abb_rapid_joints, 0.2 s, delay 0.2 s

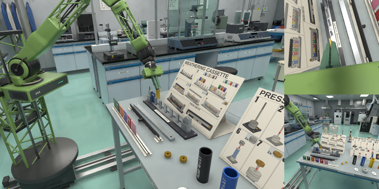R joints -14 46 106 -82 36 -45, 926 72 131, 44 -49 -75, -74 -67 0, 2. Torso joints 628. Base. Camera 1138 -853 519, -29 87 -40, 95 30 -4
MoveAbsJ [-14.0,45.7,106.3,-82.1,35.7,-45.2], vmax, fine, tool0;
g_MoveTo 1.9;
Set_torso [628.4];
Set_base [0.0,0.0,0.0];

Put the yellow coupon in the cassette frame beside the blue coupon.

MoveAbsJ [-14.0,45.9,106.4,-82.6,35.6,-44.6], vmax, fine, tool0;
g_MoveTo 0.0;
